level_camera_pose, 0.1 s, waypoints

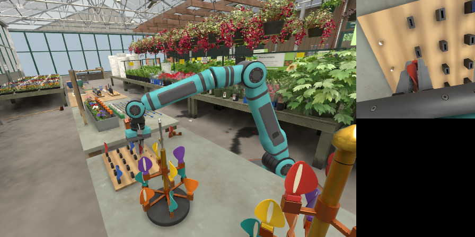R -213 424 694, -5 100 -3, -84 -6 -55, 9. Base. Camera 509, -2 35 94, 100 5 0
R447606424495600497416494445009 B500500500

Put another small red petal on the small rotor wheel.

R461604447495600497416494445000
